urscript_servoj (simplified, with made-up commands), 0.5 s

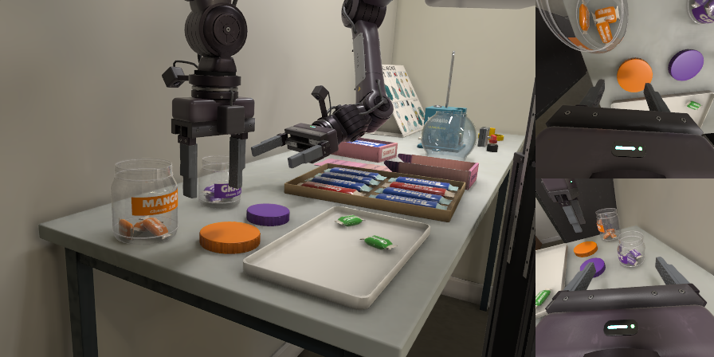R joints 38 56 -123 101 58 2 -129, 378 -130 85, 75 61 -26, 63 -78 0, 110. L joints 77 32 -104 91 -69 -12 105, 459 132 93, 1 0 -100, -68 -74 -1, 71. Torso joints 846. Base. Camera 364 770 265, 3 -97 -24, -100 -4 3
right: servoj([0.6582, 0.9697, -2.1420, 1.7603, 1.0206, 0.0270, -2.2582])
right: rq_move(0)
left: servoj([1.3373, 0.5547, -1.8124, 1.5810, -1.2033, -0.2100, 1.8399])
left: rq_move(90)
set_torso([0.846])
set_base([0.000, 0.000, 0.0000])

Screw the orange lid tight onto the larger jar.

left: servoj([1.2598, 0.5357, -1.8226, 1.5853, -1.1528, -0.2736, 1.9543])
left: rq_move(9)
